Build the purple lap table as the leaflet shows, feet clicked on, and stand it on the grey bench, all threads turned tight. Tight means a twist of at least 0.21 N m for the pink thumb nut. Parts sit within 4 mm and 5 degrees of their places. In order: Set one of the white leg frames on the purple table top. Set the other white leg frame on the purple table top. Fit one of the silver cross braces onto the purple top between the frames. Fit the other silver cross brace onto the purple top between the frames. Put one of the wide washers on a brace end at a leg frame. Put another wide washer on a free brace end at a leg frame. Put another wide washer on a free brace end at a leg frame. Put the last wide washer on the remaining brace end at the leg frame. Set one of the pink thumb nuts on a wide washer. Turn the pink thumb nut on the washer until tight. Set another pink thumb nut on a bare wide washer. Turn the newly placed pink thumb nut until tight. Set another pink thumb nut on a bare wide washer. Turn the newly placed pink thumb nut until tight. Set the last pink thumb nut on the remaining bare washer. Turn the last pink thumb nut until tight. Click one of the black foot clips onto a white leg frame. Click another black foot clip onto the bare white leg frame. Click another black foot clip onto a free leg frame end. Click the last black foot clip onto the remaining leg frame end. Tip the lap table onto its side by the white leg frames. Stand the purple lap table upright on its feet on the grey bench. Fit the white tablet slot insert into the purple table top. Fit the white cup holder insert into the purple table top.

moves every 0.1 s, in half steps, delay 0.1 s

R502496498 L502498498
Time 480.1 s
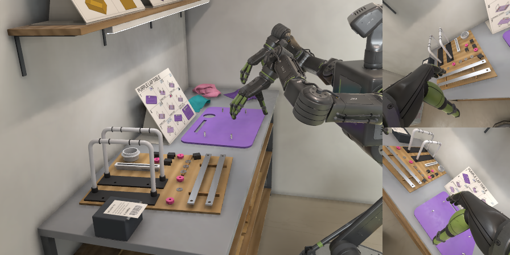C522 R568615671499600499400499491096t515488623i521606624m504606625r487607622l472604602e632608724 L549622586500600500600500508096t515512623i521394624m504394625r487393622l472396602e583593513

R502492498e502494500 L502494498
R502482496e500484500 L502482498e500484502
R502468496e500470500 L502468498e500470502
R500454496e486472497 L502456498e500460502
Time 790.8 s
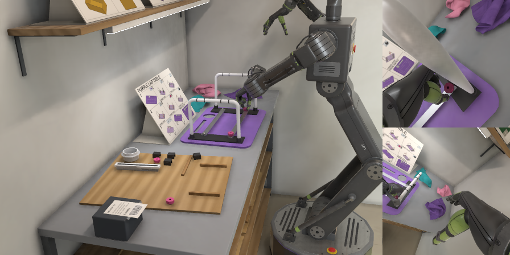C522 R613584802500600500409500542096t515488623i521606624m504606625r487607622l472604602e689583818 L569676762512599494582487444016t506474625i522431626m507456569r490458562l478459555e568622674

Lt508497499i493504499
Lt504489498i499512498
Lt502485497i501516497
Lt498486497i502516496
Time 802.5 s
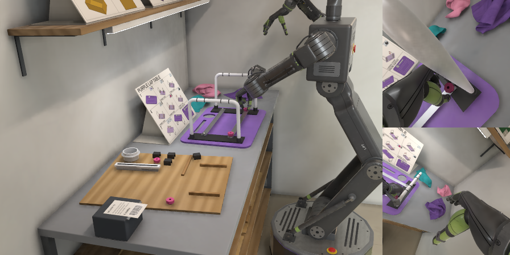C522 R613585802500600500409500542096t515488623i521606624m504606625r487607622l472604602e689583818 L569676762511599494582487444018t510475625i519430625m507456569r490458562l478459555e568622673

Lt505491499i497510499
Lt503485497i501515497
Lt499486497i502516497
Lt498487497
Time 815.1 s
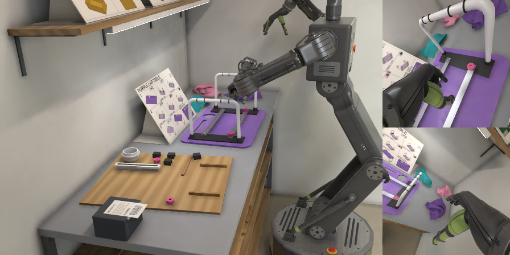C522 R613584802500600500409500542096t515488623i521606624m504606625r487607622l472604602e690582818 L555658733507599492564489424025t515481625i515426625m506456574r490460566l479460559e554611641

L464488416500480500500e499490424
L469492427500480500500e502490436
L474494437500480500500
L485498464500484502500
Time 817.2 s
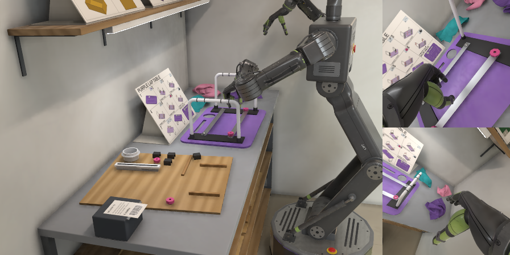C522 R613585802500600500409500543096t515488623i521606624m504606625r487607622l472604602e690582817 L549658720508600494578490438025t515481625i515426625m506456574r490460566l479460559e554611629

B494521467
L501498492 B491531451
B489538441
B488541436
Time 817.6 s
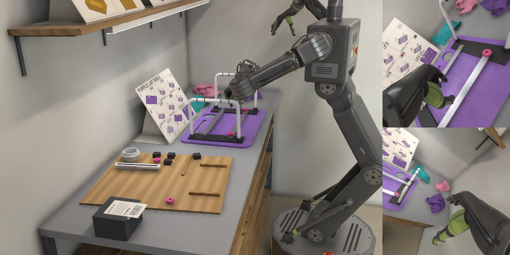C522 R628584794500600500416500554096t515488623i521606624m504606625r487607622l472604602e705583799 L552658721507600493568490428025t515481625i515426625m506456574r490460566l479460559e545611630

B488542435
B489538440
B491532450
B494523464
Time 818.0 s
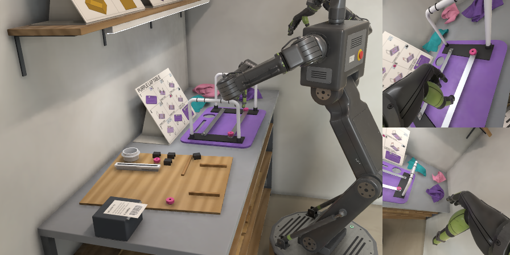C522 R644584780500600500427500569096t515488623i521606624m504606625r487607622l472604602e722583771 L557658722506600492554491416025t515481625i515426625m506456574r490460566l479460559e533611635

B497512480
hold
hold
hold
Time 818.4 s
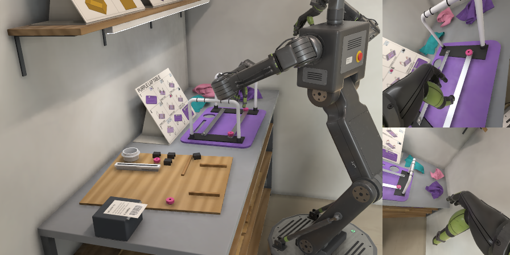C522 R647584778500600500430500571096t515488623i521606624m504606625r487607622l472604602e724582765 L557658723505600492551490415025t515481625i515426625m506456574r490460566l479460559e531611637

hold
hold
hold
hold
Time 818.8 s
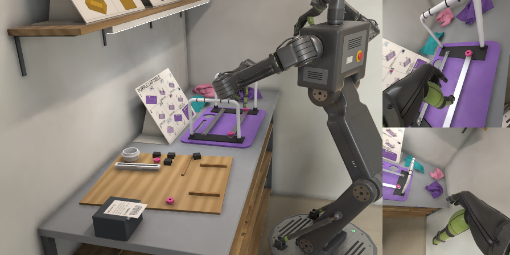C522 R647584778500600500430500571096t515488623i521606624m504606625r487607622l472604602e724582766 L557658723505600492551490415025t515481625i515426625m506456574r490460566l479460559e531611636

hold
hold
hold
L488498483
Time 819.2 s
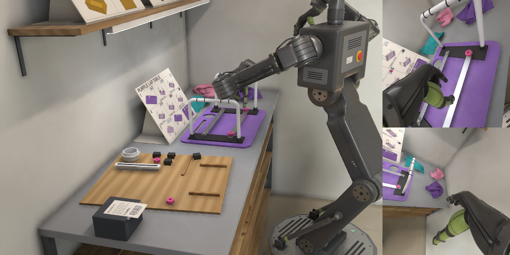C522 R647585778500600500430500571096t515488623i521606624m504606625r487607622l472604602e724582765 L558658723505600492551490415025t515481625i515426625m506456574r490460566l479460559e531611636

L471496467
L452490449500496500500
L440482436500494500500
L434468432500490500500
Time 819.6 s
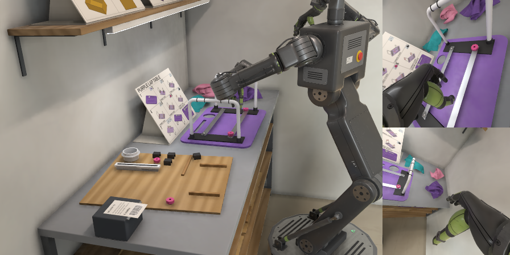C522 R647584778500600500430500571096t515488623i521606624m504606625r487607622l472604602e724582765 L548656713505600492553491416025t515481625i515426625m506456574r490460566l479460559e528607624

L434456432500486500500
L436442436498482500500e490452437
L437434442494478501500e491450451
L439430444490476501500e493454465
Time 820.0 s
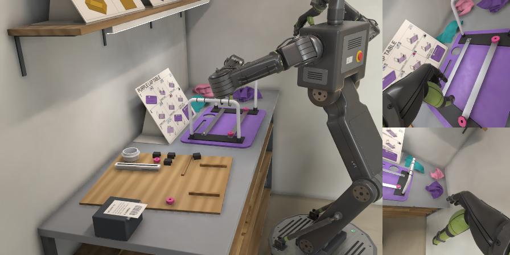C522 R647584778500600500430500571096t515488623i521606624m504606625r487607622l472604602e724582765 L533645699506599491564489424025t515481625i515426625m506456574r490460566l479460559e526598609

L441430446488476501500e495458471
L441432446484474503500
L439434444482472502500
L437440440480472504500
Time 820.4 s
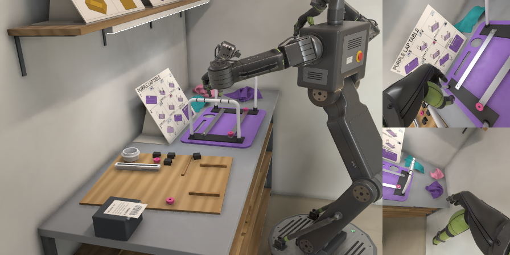C522 R647584778500600500430500571096t515488623i521606624m504606625r487607622l472604602e724583766 L520630687508598481578483440025t515481625i515426625m506456574r490460566l479460559e525589604

L435450438479472506500
L430466433483470508500
L428484427487468511500
L429506425493468511500
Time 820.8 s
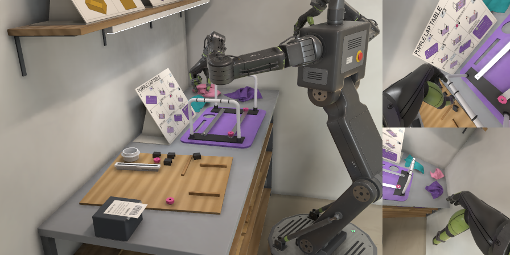C522 R647584778500600500430500571096t515488623i521606624m504606625r487607622l472604602e724583766 L505622672508595471590481462025t515481625i515426625m506456574r490460566l479460559e526585600

L431524425499468512500
L432536427505470513500
L436546430511472511500
L440554430515472509500
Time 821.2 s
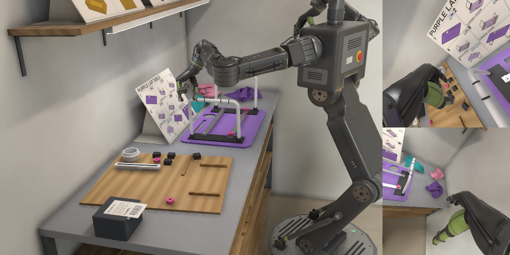C522 R647584778500600500430500571096t515488623i521606624m504606625r487607622l472604602e724583766 L489631656507597476598489484025t515481625i515426625m506456574r490460566l479460559e530585589

L442558432517474510500
L444560435517474510500
L444562437519474510500
L445564439517474508500
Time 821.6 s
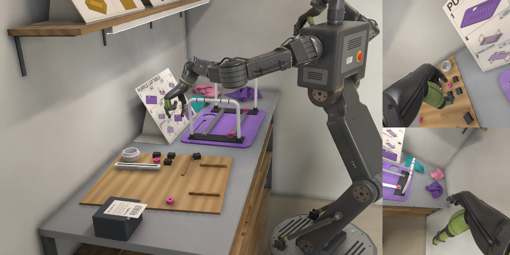C522 R647584778500600500430500571096t515488623i521606624m504606625r487607622l472604602e724583766 L476645642504599490600496503025t515481625i515426625m506456574r490460566l479460559e535584580

L448566437516474505500
L447568439512476505500
L449568441510476505500e493510511
L456566450506478505500e490518519
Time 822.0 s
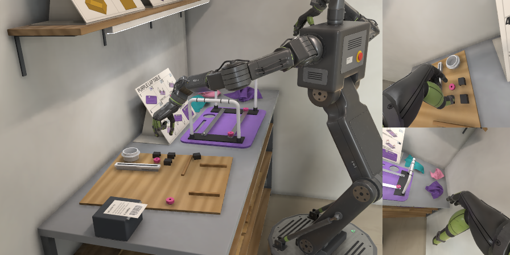C522 R647584778500600500430500571096t515488623i521606624m504606625r487607622l472604602e724583766 L464661629502600500597498522025t515481625i515426625m506456574r490460566l479460559e536586579

L464558460502482502500e490526523
L478548474500488502500
L491532487
L499518494
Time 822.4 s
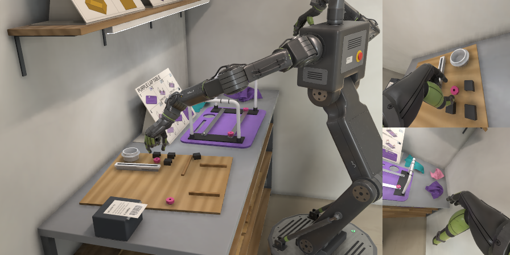C522 R646584778500600500430500571096t515488623i521606624m504606625r487607622l472604602e724582765 L458672623501600501595499532025t515481625i515426625m506456574r490460566l479460559e534591583

L500508498
L502504500
hold
hold
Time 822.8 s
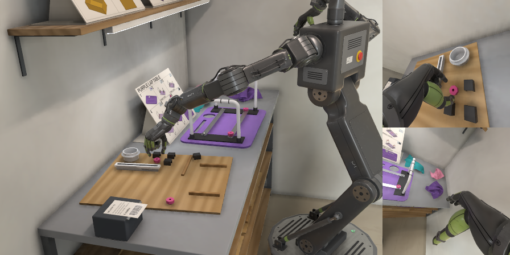C522 R647584778500600500430500571096t515488623i521606624m504606625r487607622l472604602e724582765 L458674623501600501595499532025t515481625i515426625m506456574r490460566l479460559e534591584

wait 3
L504494500
hold
L502496500500498500500
hold
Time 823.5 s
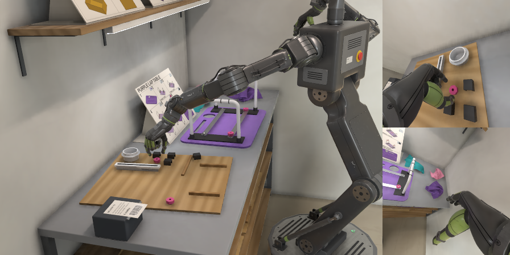C522 R647584778500600500430500571096t515488623i521606624m504606625r487607622l472604602e724582765 L458673623501600501595499532025t515481625i515426625m506456574r490460566l479460559e534591584

hold
L502512500
L502526500
L502530500
